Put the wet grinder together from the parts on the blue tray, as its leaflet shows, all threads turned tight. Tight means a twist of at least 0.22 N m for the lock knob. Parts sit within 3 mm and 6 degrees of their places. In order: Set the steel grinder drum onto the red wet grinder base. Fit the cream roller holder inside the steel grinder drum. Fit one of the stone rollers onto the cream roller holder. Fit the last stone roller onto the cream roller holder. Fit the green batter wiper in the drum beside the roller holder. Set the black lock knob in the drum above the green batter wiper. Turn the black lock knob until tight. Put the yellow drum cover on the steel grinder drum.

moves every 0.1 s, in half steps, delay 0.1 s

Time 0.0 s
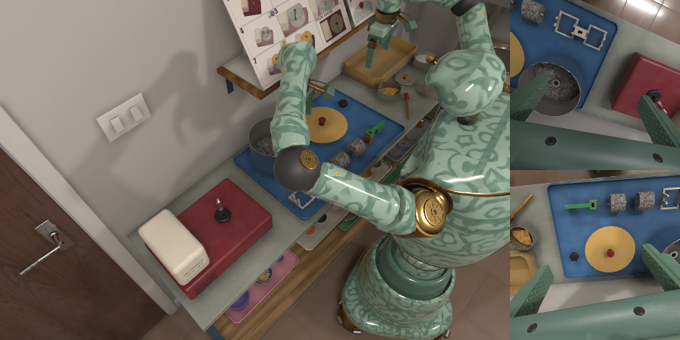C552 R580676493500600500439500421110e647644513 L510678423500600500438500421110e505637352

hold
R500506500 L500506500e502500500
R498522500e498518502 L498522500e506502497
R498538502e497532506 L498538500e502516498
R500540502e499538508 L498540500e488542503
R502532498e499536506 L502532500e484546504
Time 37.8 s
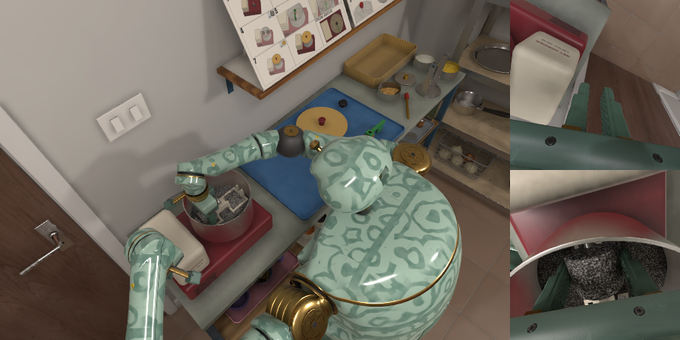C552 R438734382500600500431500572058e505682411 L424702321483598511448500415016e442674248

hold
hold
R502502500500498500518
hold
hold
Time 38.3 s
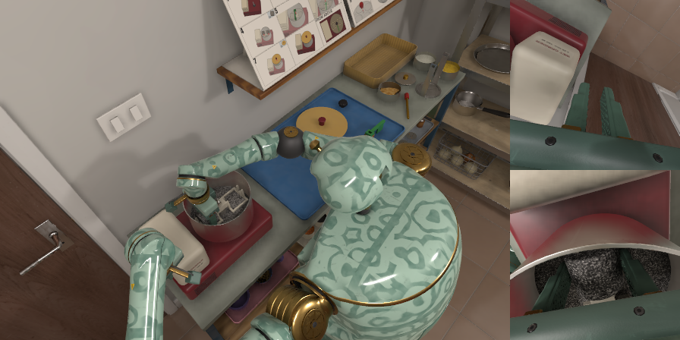C552 R438736382500600500430500572066e505683411 L424702321483598511448500415016e442674248

R500498500
R500494500
R502472500
R502446500
R502416500
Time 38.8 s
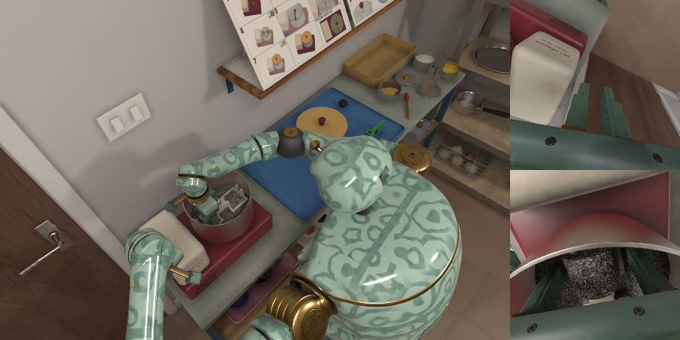C552 R438734382500600500430500572076e505682411 L424702321483598511448500415016e442674248

R508402501e505448491
R538412514
R571434531498502500500
R601466544
R616490551
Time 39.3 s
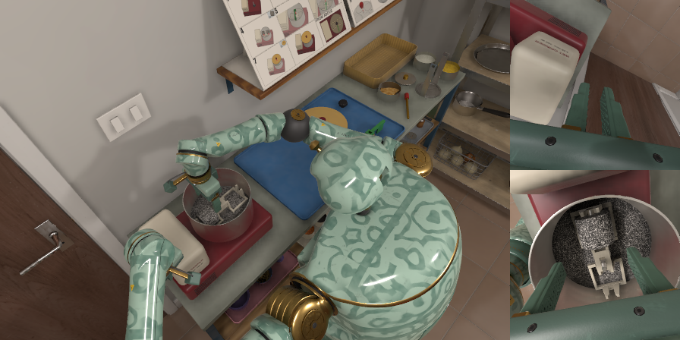C552 R445713385499600500430499572076e510670418 L424702321483598511448500415016e442674248

R624500552
R624504552
R624508556e587518590
R618514561e590524580
R615524567500502498500e600530575
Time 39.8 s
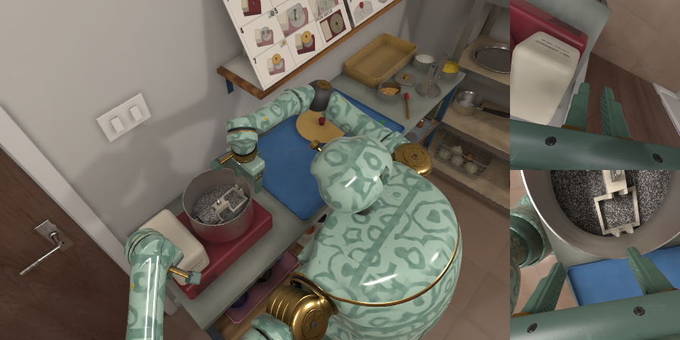C552 R476712399498600500431499572076e530671447 L424702321483598511448500415016e442674248

R611532570
R608536574
R606540576
R604542576500502496500
R602544578
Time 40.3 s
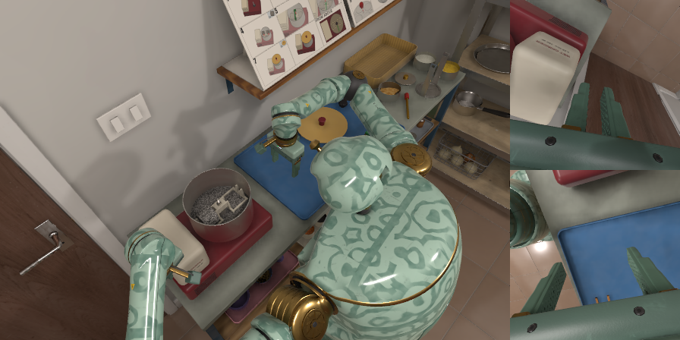C552 R503720418498600500431499573076e559679464 L424702321483598511448500415016e442674248

R602542576
R602544576
R602542576
R602542576
R600542577502502498500
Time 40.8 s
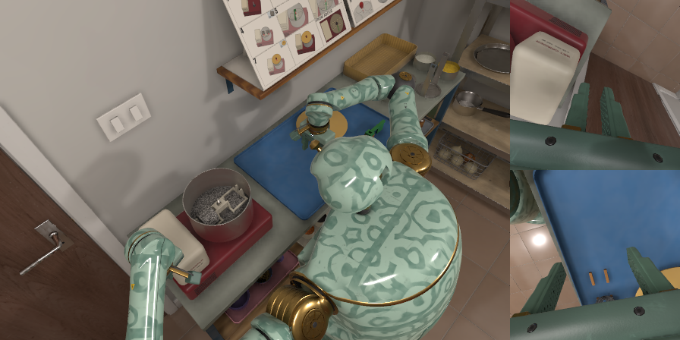C552 R529731439499600499432500573076e597685465 L424702321483598511448500415016e442674248

R602544576
R602542576
R602540576
R600540577
R593538571
